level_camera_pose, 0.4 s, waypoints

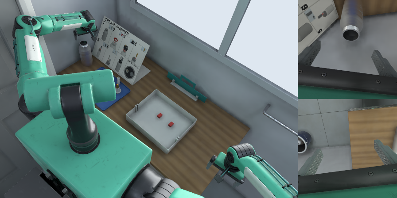R 369 951 327, 0 100 0, -80 0 61, 110. L -324 998 1203, -21 89 40, -89 0 -46, 110. Base. Camera 1270, 6 80 59, 100 -7 0
R592738332500600500420500561110 L419750551479589540411500454110 B500500500

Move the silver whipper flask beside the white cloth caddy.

L412772559479589540411500454083
